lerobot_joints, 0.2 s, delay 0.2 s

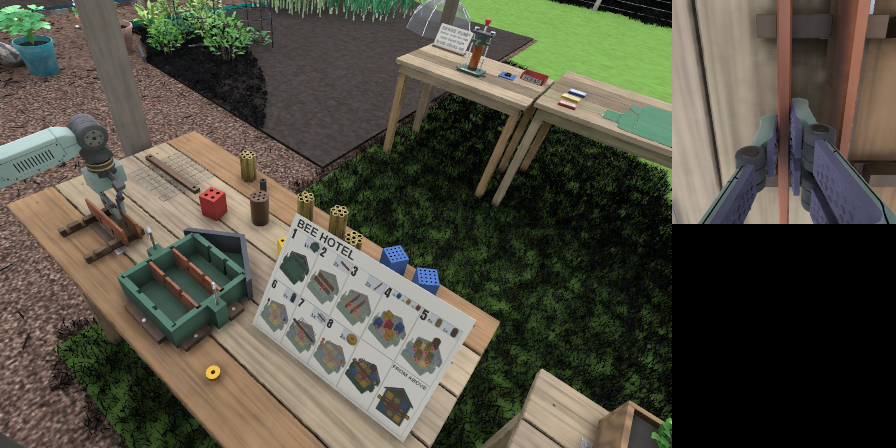R joints -35 100 83 86 81 97 85, 781 -88 59, 0 0 -100, -67 74 0, 7. Torso joints 573. Base. Camera -100 -503 821, 71 -18 -68, -15 -98 10
{"j1.pos": -34.9, "j2.pos": 99.6, "j3.pos": 83.4, "j4.pos": 86.4, "j5.pos": 80.7, "j6.pos": 97.0, "j7.pos": 85.2, "grip.pos": 6, "t1.pos": 572.7, "forward.pos": 0.0, "left.pos": 0.0, "turn_left.pos": 0.0}

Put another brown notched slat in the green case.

{"j1.pos": -34.0, "j2.pos": 103.3, "j3.pos": 80.8, "j4.pos": 84.5, "j5.pos": 77.9, "j6.pos": 100.3, "j7.pos": 83.7, "grip.pos": 0, "t1.pos": 572.8, "forward.pos": 0.0, "left.pos": 0.0, "turn_left.pos": 0.0}
